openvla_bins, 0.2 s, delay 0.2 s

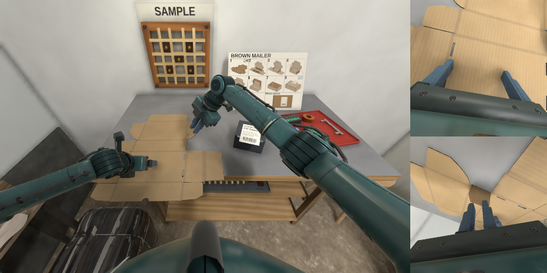R -41 -32 635, -46 61 64, 50 78 -38, 16. L -246 102 608, 0 16 99, 100 0 0, 99. Base. Head 0 42. Camera 1351, 0 -74 -67

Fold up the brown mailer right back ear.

122 129 129 152 106 75 69 128 128 128 128 128 128 231 128 128 128 128 128
